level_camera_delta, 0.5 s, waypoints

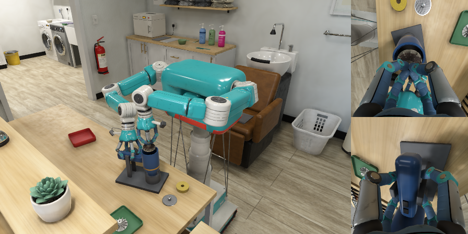R -218 700 907, 1 94 -35, 90 14 42, 50, tips 0 -30 121, 33 0 122, 0 33 122, -31 0 122. L -123 600 876, 4 100 -4, 21 -5 -98, 3, tips 0 7 120, 10 0 122, 0 -9 121, -8 0 121. Base. Camera 819, -1 48 88, 100 1 0

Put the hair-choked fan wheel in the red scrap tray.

R500500499499501501485t500504499i491501498m501491498r507501498 L504495491498500504497t500480484i468500471m500531473r530500473 B501500500
